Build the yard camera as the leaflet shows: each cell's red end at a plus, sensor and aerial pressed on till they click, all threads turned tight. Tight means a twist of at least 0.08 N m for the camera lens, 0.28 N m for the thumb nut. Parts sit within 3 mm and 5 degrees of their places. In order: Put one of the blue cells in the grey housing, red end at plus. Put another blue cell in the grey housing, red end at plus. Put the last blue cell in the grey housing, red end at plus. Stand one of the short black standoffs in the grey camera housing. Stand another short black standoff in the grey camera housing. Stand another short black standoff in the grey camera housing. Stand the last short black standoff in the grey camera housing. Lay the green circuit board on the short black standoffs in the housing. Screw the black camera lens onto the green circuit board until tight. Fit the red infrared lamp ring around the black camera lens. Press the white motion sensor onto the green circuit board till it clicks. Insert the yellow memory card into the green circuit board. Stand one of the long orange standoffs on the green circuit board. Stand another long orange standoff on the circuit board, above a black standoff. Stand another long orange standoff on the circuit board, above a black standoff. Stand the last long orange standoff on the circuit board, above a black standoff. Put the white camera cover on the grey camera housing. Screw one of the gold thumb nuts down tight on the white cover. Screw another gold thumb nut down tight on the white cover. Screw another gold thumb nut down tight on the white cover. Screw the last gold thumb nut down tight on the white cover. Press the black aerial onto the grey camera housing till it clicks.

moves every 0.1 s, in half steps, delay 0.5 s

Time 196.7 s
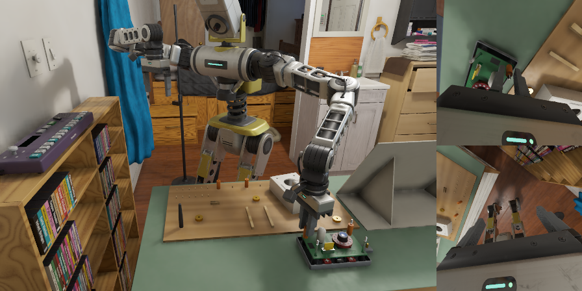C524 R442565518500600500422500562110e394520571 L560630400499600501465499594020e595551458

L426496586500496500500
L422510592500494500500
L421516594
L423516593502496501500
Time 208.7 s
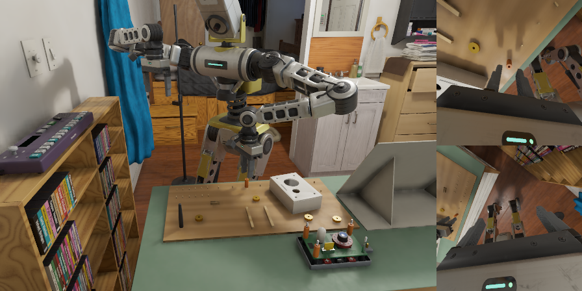C524 R442565518500600500422500562110e394520571 L527630473500600500453500588030e594555459

L500504500
hold
hold
L500500500500500500479
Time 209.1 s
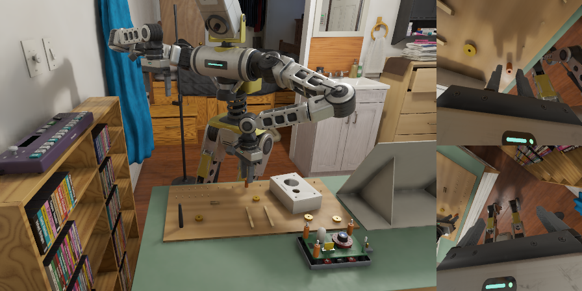C524 R442565518500600500422500562110e394520571 L527636473500600500453500588030e593557459

hold
hold
hold
hold
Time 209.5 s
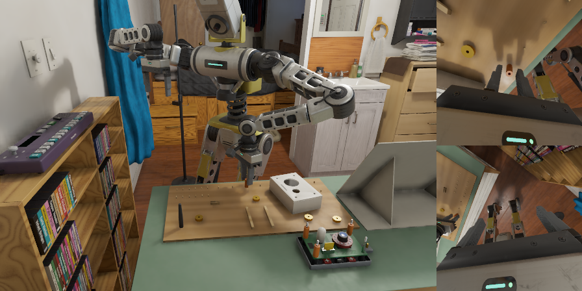C524 R442565518500600500422500562110e394520571 L527637473500600500453500588030e593557459

L500500500500500500496
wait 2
L500482500
L503462495
L521448471
L543444444500502500500
L561454420500504500500
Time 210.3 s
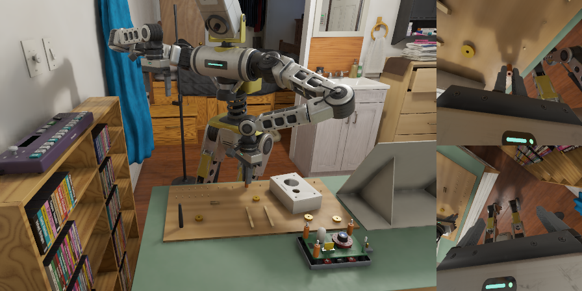C524 R442565518500600500422500562110e394520571 L527637473500600500453500588012e593558459

L572470406500504500500
L578480398500504500500
L579482396500504500500
L579484396500504500500
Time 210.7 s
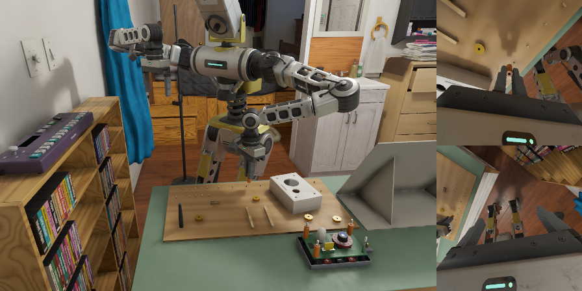C524 R442565518500600500422500562110e394520571 L531627467500600500454500589012e600549462

L579484396498506499500
L579484396498506499500
L580484397
L579484396500504500500
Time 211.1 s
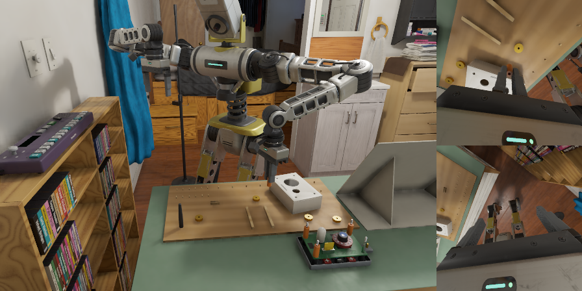C524 R442565518500600500422500562110e394520571 L548621446500600500456500590012e609539471

L578484398498506499500
L578482398498506499500
L578484398499506497500
L573488404
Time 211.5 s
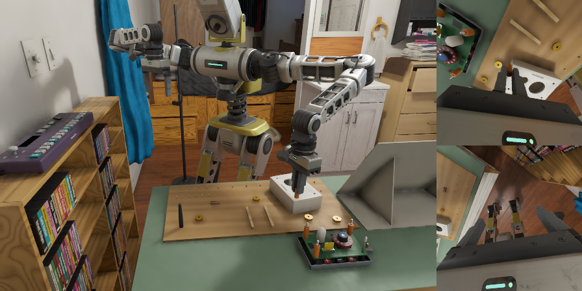C524 R442565518500600500422500562110e394520571 L565618423500600500459500591012e611537473

L566494412498504499500
L549504434e450526456
L530514460499502497500e458512469
L514512478e472508480
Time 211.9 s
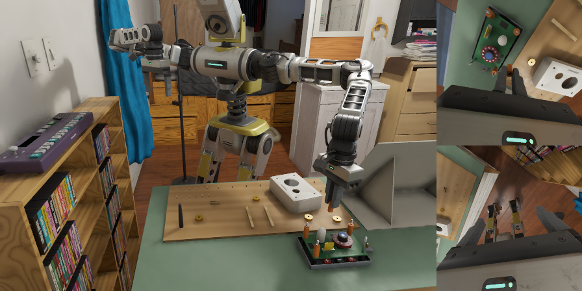C524 R442565518500600500422500562110e394520571 L582614401500600500462499593012e606542467

hold
hold
hold
hold
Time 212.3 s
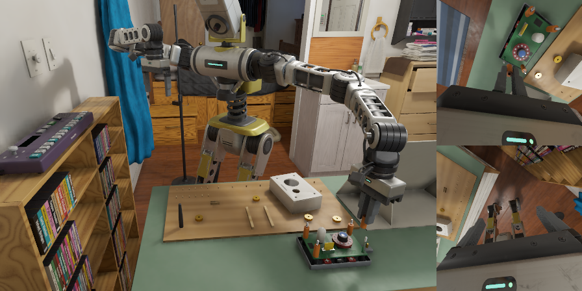C524 R442565518500600500422500562110e394520571 L593614387499600500464499593012e596548458

hold
hold
L500512500
L500524500
L500528500
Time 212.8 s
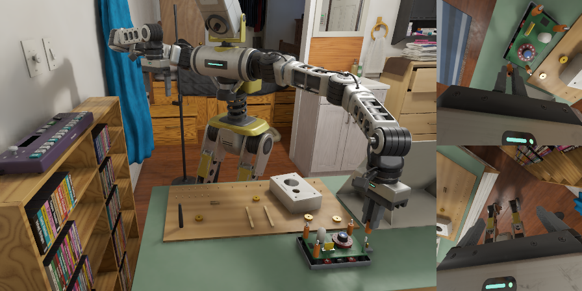C524 R442565518500600500422500562110e394520571 L593615386500600500464500593012e594548458

L500524500
L500514500
hold
hold
L500512500
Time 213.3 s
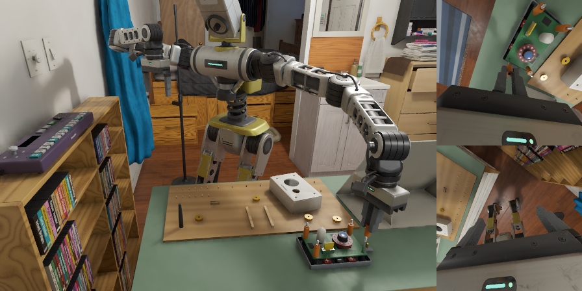C524 R442565518500600500422500562110e394520571 L593619386500600500464500593012e593550457

L500526500
L500538500
L500540500
L500534500
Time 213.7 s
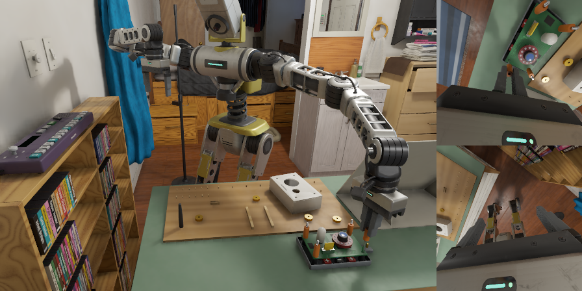C524 R442565518500600500422500562110e394520571 L593621386500600500464500593012e593550457

L500524500
L500514500
L501506498499500502510
L500500500499500502508
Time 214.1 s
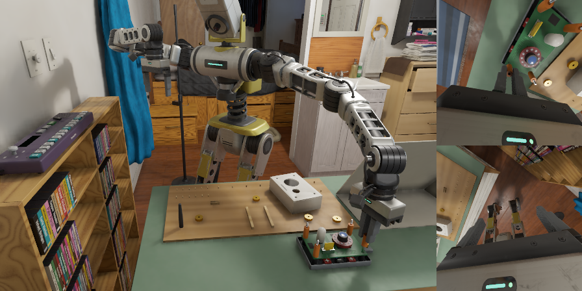C524 R442565518500600500422500562110e394520571 L593628386500600500464500593012e590553456

L500500500
L500500500
hold
hold
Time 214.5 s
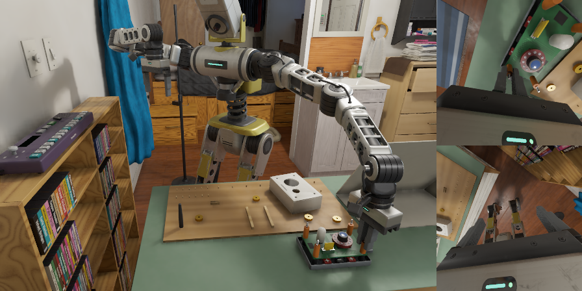C524 R442565518500600500422500562110e394520571 L593631386500600500464500593014e589555455

L500486500
L500466500
L500438500
L498420506500498500512
L490432530500482500500
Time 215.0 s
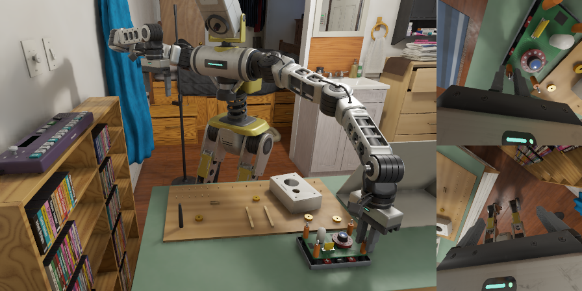C524 R442565518500600500422500562110e394520571 L593631386500600500464500593020e589555455

L478454557500464500515
L469478582500448500500
L461500598502436501516
L456514609502430501500
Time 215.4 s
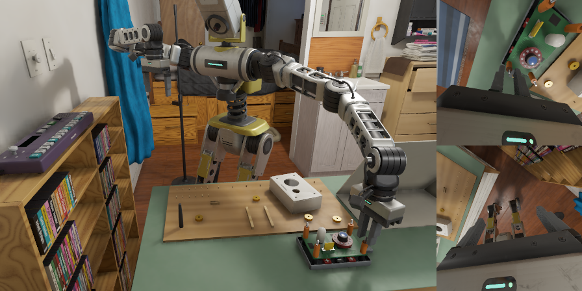C524 R442565518500600500422500562110e394520571 L593622386500600500464500593023e594550458

L455518614502430501515
L455518614502430501500e535468553
L456520612502428501516
L455520611501428503500
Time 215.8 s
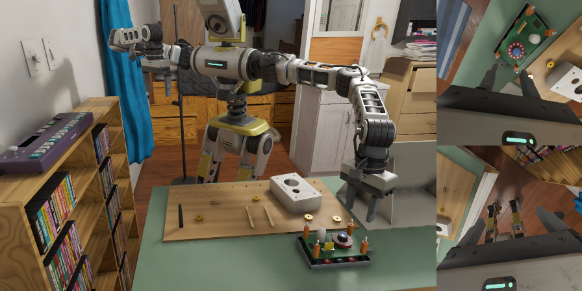C524 R442565518500600500422500562110e394520571 L588613400501600499439501579061e608540470

L456520612502428501513
L458520606502432501500
L462522597502438501503
L471524574502452501500
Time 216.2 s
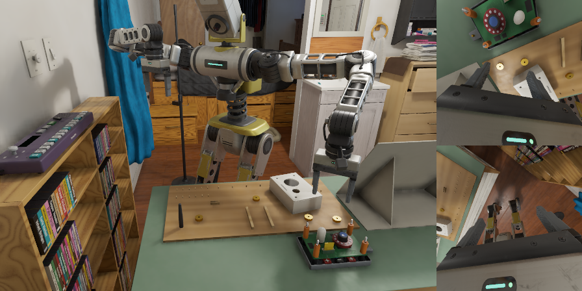C524 R442565518500600500422500562110e394520571 L579617423501600499408501538092e615533480

L482524546502470501500
L490520522502486501500
hold
L500502500500498500500
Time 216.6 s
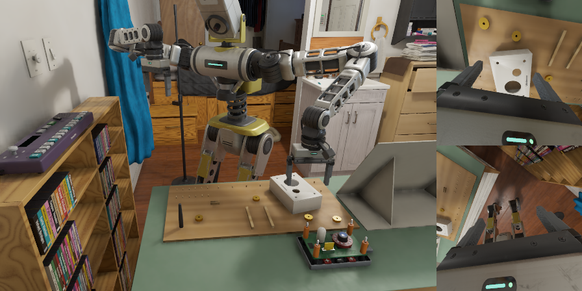C524 R442565518500600500422500562110e394520571 L569621446501600500401500488110e617528486

hold
hold
hold
L501508498
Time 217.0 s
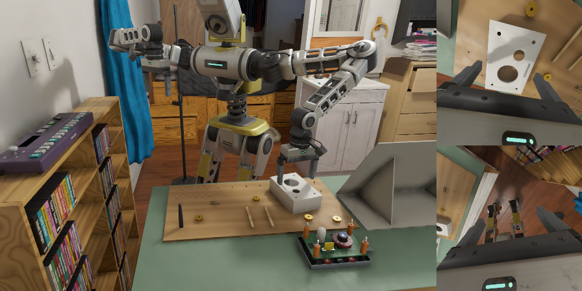C524 R442565518500600500422500562110e394520571 L566625455500600500405500469110e617528485

L502518497498500499500
L502528497
L501530498
L500526500
L498518499
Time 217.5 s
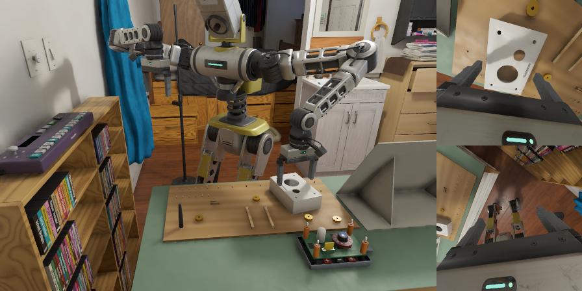C524 R442565518500600500422500562110e394520571 L566626455500600500405500468110e616529484

L500512500
hold
hold
hold
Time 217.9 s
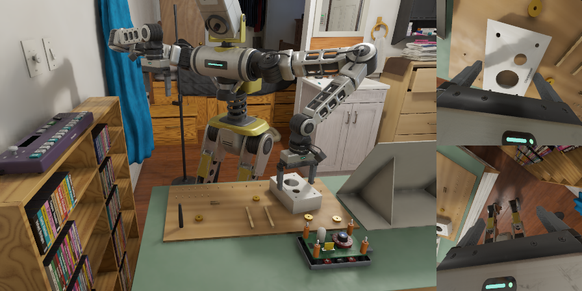C524 R442565518500600500422500562110e394520571 L566631455501600500405500468110e615531481

L500500500500500500486
hold
hold
hold
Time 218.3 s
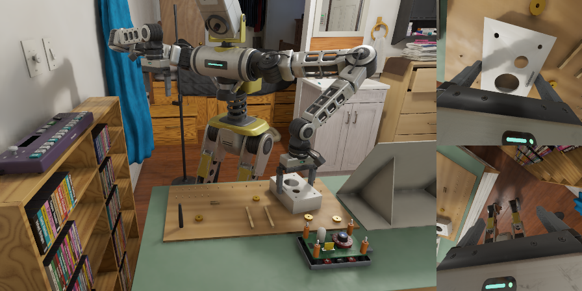C524 R442565518500600500422500562110e394520571 L566633454501600500405500468110e615532480

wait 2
L500484500
L500464496500504500500e510490521
L504444472500524500500e511488524
L509434442500546500500e508492517
L515444417500566500500e500502500
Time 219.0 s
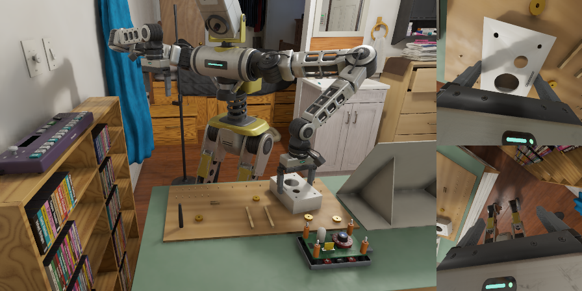C524 R442565518500600500422500562110e394520571 L566633454501600499405500468105e615532480

L517460404500580500500e494514484
L516470398500586500500
L517472397500588500500
L519472396500588500500
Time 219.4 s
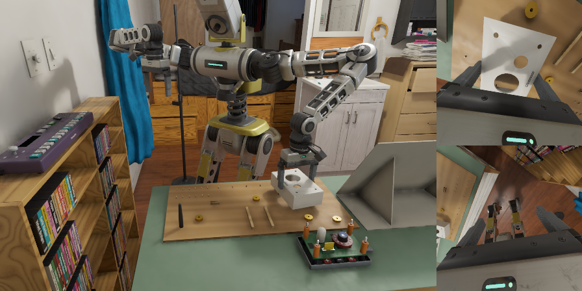C524 R442565518500600500422500562110e394520571 L567625450501600499402500480105e617529484

L519472396500588500500
L517474397498588499500
L516476398498588499500
L517486404498582499500
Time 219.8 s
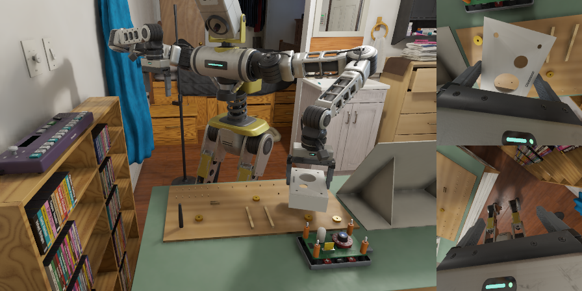C524 R442565518500600500422500562110e394520571 L570616430500600500407500538105e614534479

L516498415498572499500
L510516447498546499500
L504530479
L502524497
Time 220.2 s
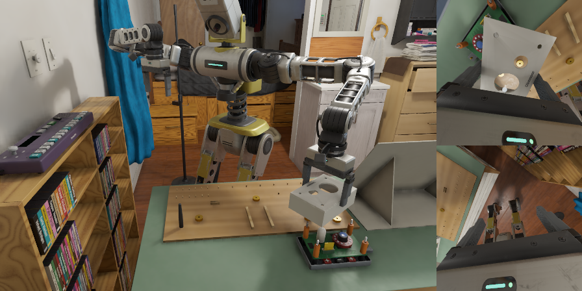C524 R442565518500600500422500562110e394520571 L574611408500600500449499586105e607541468

hold
hold
hold
hold
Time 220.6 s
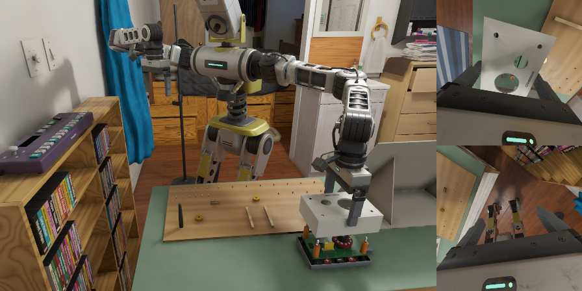C524 R442565518500600500422500562110e394520571 L577611394499600501489499599105e599546461

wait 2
L500514500
L500532500501500503500
L497542501
L499540502
L500538500
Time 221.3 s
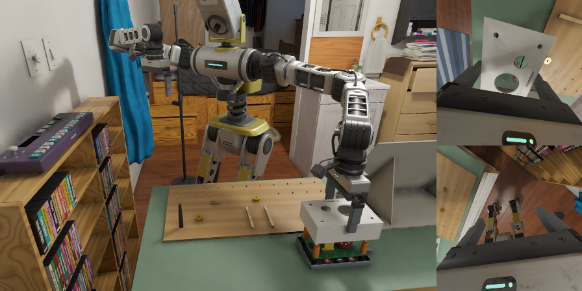C524 R442565518500600500422500562110e394520571 L577614393500600500490500599105e599547461

L500536500
L500530500e491504492
L500522500
L500510500
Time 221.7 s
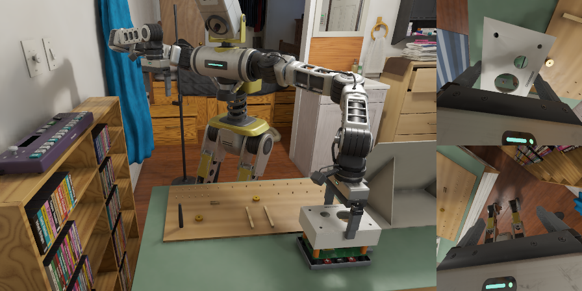C524 R442565518500600500422500562110e394520571 L577621393499600500490499599105e598549460

hold
hold
hold
L500504500
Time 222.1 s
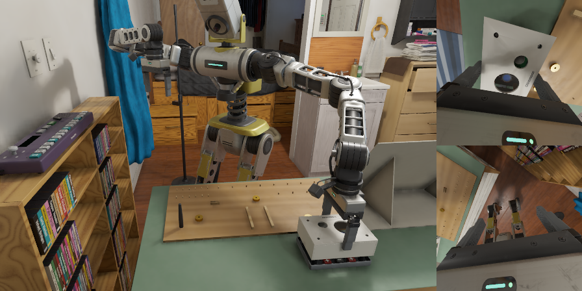C524 R442565518500600500422500562110e394520571 L577628393499600500490500599105e596551459

L500508500
L500510500
L500508500
L500504500
L500502500
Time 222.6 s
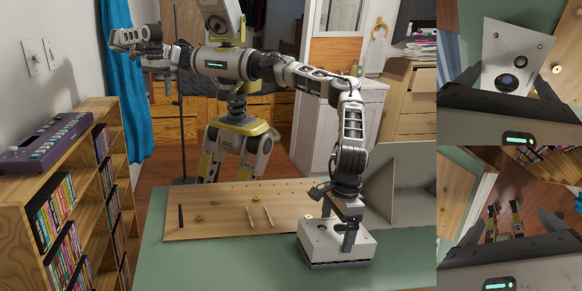C524 R442565518500600500422500562110e394520571 L577629393499600500490500599105e596551459

hold
hold
L500500500500500500510
hold
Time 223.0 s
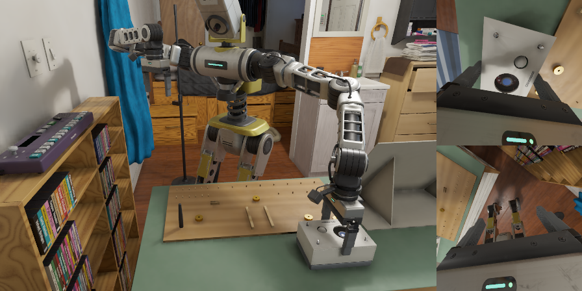C524 R442565518500600500422500562110e394520571 L577631393499600500490500599105e595552459

hold
hold
hold
hold
L500484500
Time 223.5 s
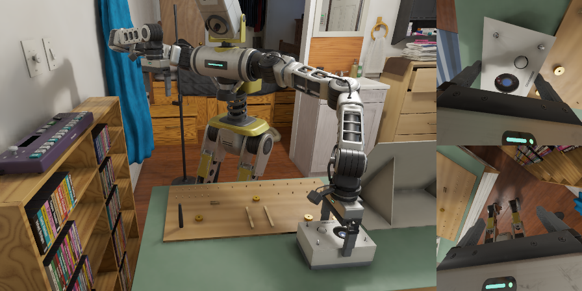C524 R442565518500600500422500562110e394520571 L577631393499600500490500599110e595552459

L500464500
L500432500
L500408500500498500497
L504394505500488500500
L505394510502474501489
L509414520501450503500
L512442529499428502491
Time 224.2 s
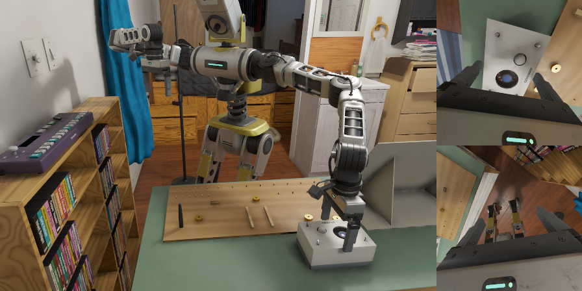C524 R442565518500600500422500562110e394520571 L577624393499600500490500599110e597549460

L516472534499416502500
L516492534501414503492
L517502532499414502500
L515502531499414502491
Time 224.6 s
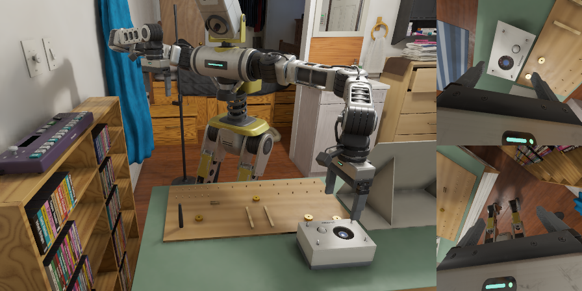C524 R442565518500600500422500562110e394520571 L578602395498600499470500595099e602543464

L516500534499412502500
L516500534497412501491
L516500534497414501500e522486533
L517500532497414501492
